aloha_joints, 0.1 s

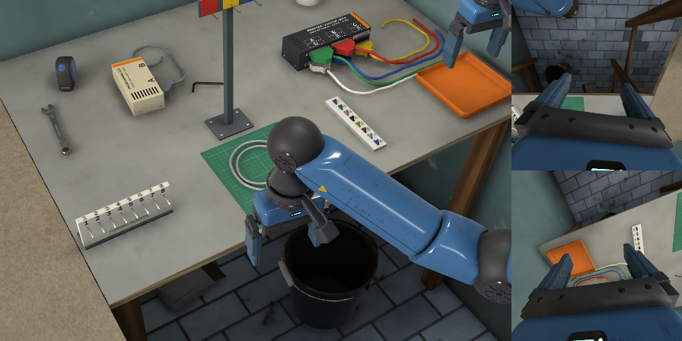R joints -21 45 59 0 -104 21, 638 2 232, 0 0 -100, 0 100 0, 94. L joints 45 13 102 0 -115 -46, 375 516 181, 0 0 -100, 0 100 0, 94. Torso joints 824. Base. Camera -167 802 1013, 62 -27 -73, -37 -93 2
[0.794, 0.226, 1.780, -0.002, -2.002, -0.795, 1.00, -0.373, 0.783, 1.025, 0.002, -1.806, 0.374, 1.00, 0.824, 0.000, 0.000, 0.000]

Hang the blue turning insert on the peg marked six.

[0.791, 0.230, 1.791, -0.003, -2.019, -0.793, 1.00, -0.371, 0.787, 1.031, 0.003, -1.818, 0.371, 1.00, 0.797, 0.000, 0.000, 0.000]
